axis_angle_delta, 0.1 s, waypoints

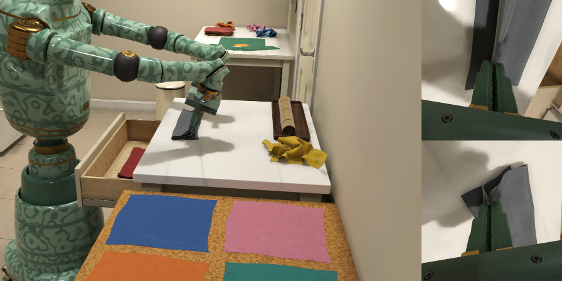R 568 -105 873, -35 -1 -94, -94 -1 35, 2. L 558 120 872, -35 0 -94, -94 -1 35, 2. Base. Camera 781 -1632 1461, -9 92 -38, 99 11 2

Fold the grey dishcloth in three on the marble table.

right position: 0.2 0.0 -1.0; rotation: 0.04 -1.00 0.00 2.0; gripper: 0.5
left position: 0.3 0.0 -1.0; rotation: 0.04 -1.00 0.00 2.0; gripper: 0.5
base: 0.0 0.0 0.0
